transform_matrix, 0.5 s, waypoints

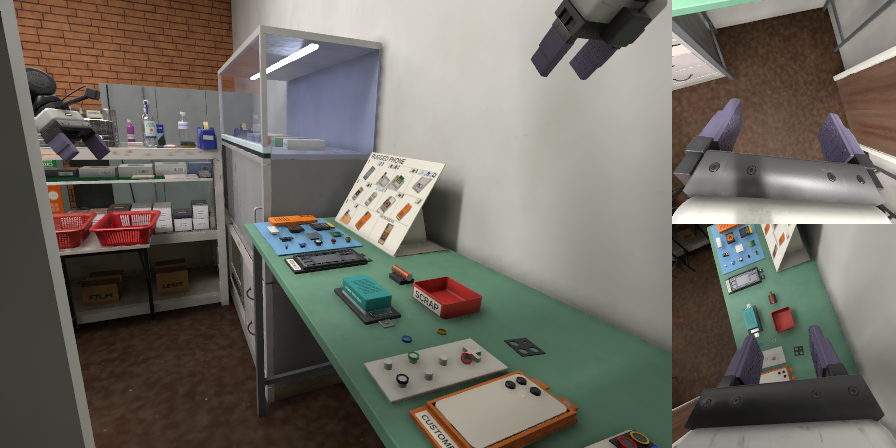R 304 -794 1306, 64 29 -71, 42 -91 0, 58. L 435 157 1127, 5 -62 -78, -99 -14 4, 94. Base. Camera -291 -581 1208, 95 17 -27, 19 -98 3
right matrix: 0.642 0.417 0.643 0.304 0.297 -0.909 0.293 -0.794 0.707 0.003 -0.707 1.306; gripper: 0.058
left matrix: 0.136 -0.989 0.052 0.435 -0.774 -0.139 -0.618 0.157 0.619 0.043 -0.784 1.127; gripper: 0.094
base: 0.000 0.000 0.000

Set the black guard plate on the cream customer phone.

right matrix: 0.642 0.413 0.646 0.303 0.295 -0.911 0.290 -0.809 0.708 0.004 -0.707 1.179
left matrix: 0.136 -0.989 0.052 0.435 -0.774 -0.139 -0.618 0.157 0.619 0.043 -0.785 1.004
